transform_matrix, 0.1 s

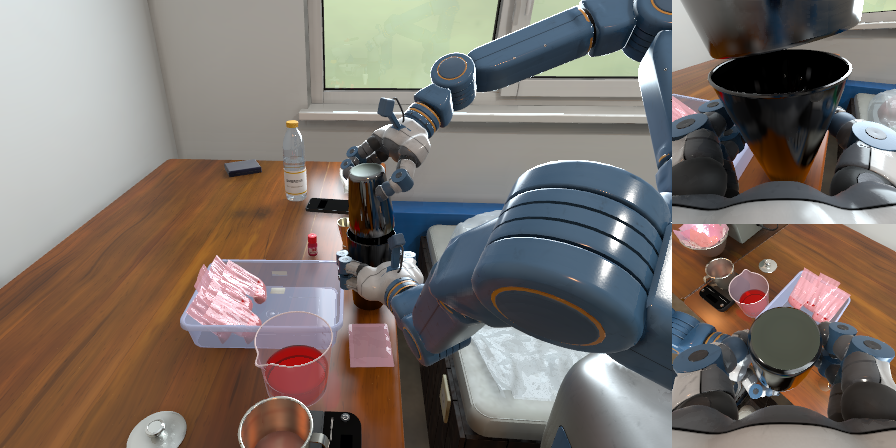R 454 -315 1000, 62 48 -62, 61 -79 0, 55, tips 0 -40 115, 15 37 117, -15 39 117. L 447 -311 848, 39 -92 -10, -92 -39 0, 72, tips 0 48 116, 15 -48 117, -15 -45 117. Camera 457 319 1260, 8 -88 -47, -100 -8 -1
right matrix: 0.494 0.614 0.616 0.454 0.382 -0.790 0.480 -0.315 0.781 -0.002 -0.625 1.000; gripper: 0.055; thumb: 0.000 -0.040 0.115; index: 0.015 0.037 0.117; middle: -0.015 0.039 0.117
left matrix: 0.038 -0.921 0.388 0.447 -0.093 -0.390 -0.916 -0.311 0.995 -0.001 -0.101 0.848; gripper: 0.072; thumb: 0.000 0.048 0.116; index: 0.015 -0.048 0.117; middle: -0.015 -0.045 0.117

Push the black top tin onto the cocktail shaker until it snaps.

right matrix: 0.496 0.613 0.615 0.455 0.381 -0.790 0.480 -0.316 0.781 -0.004 -0.625 0.997; gripper: 0.040; thumb: 0.000 -0.023 0.111; index: 0.015 0.023 0.113; middle: -0.015 0.025 0.114
left matrix: 0.039 -0.921 0.388 0.447 -0.093 -0.390 -0.916 -0.310 0.995 0.000 -0.101 0.848; gripper: 0.057; thumb: 0.000 0.029 0.113; index: 0.015 -0.031 0.115; middle: -0.015 -0.030 0.115
